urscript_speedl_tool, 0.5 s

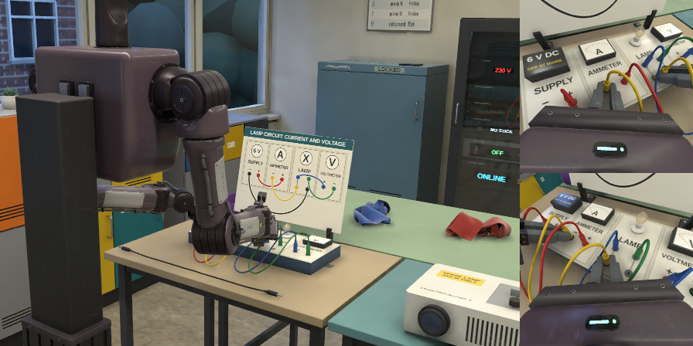R 12 631 1781, 4 58 81, 100 -1 -4, 11. L -80 635 1868, 72 59 38, 46 0 -89, 11. Base. Camera 1546, 0 23 97, 100 -2 0

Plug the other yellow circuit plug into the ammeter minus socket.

speedl(in_tool([0.017, 0.002, -0.001, 0.00, 0.00, 0.00]), a=5) # right
rq_move(255) # right
speedl(in_tool([0.017, -0.002, 0.000, 0.00, 0.00, 0.00]), a=5) # left
rq_move(255) # left
set_base([0.000, 0.000, 0.000])
